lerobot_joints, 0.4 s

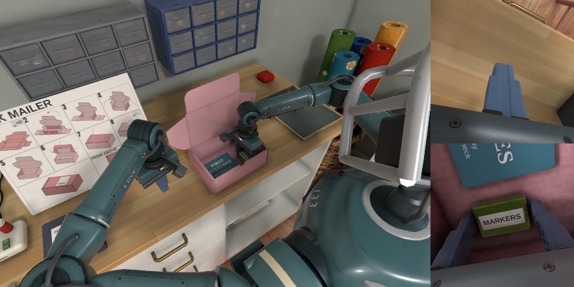R joints 92 22 -99 92 -88 81 -21, 464 -54 17, -1 1 -100, 100 2 -1, 64. L joints 112 59 -101 109 -77 94 -119, 422 273 141, -1 1 -100, -20 98 1, 0. Torso joints 427. Base. Camera 29 325 706, 59 -34 -73, -54 -84 -4
{"right_j1.pos": 91.7, "right_j2.pos": 22.2, "right_j3.pos": -99.1, "right_j4.pos": 92.4, "right_j5.pos": -88.2, "right_j6.pos": 81.2, "right_j7.pos": -21.3, "right_grip.pos": 58, "left_j1.pos": 111.9, "left_j2.pos": 59.3, "left_j3.pos": -101.2, "left_j4.pos": 109.2, "left_j5.pos": -76.9, "left_j6.pos": 94.4, "left_j7.pos": -119.1, "left_grip.pos": 0, "t1.pos": 426.9, "forward.pos": 0.0, "left.pos": 0.0, "turn_left.pos": 0.0}

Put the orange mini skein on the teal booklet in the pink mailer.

{"right_j1.pos": 94.4, "right_j2.pos": 22.5, "right_j3.pos": -98.2, "right_j4.pos": 93.1, "right_j5.pos": -85.8, "right_j6.pos": 82.8, "right_j7.pos": -21.2, "right_grip.pos": 59, "left_j1.pos": 111.8, "left_j2.pos": 59.4, "left_j3.pos": -101.2, "left_j4.pos": 109.3, "left_j5.pos": -77.0, "left_j6.pos": 94.3, "left_j7.pos": -119.0, "left_grip.pos": 0, "t1.pos": 427.5, "forward.pos": 0.0, "left.pos": 0.0, "turn_left.pos": 0.0}
